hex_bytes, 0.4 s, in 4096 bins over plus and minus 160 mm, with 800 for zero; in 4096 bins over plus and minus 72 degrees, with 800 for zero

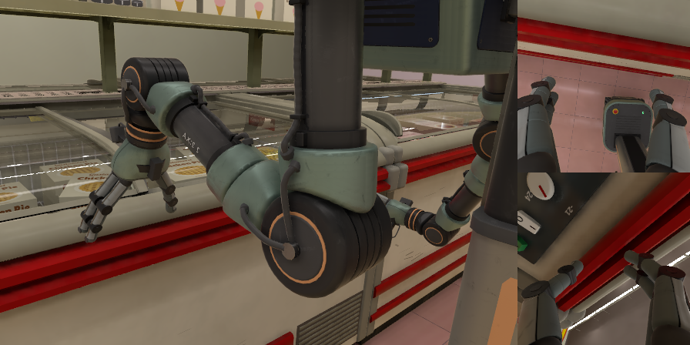R 330 420 1131, -64 0 77, -59 -65 -49, 58, tips 0 -38 145, 12 36 147, -12 36 147. L -195 274 621, -24 94 24, 70 0 72, 126, tips 0 75 145, 12 -74 147, -12 -74 147. Camera 1131, 1 29 96, 100 -4 0

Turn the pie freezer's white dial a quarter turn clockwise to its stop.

9616D38028008008008B78008008008008008008008008007638079B7800800800000800800800800800800800800800
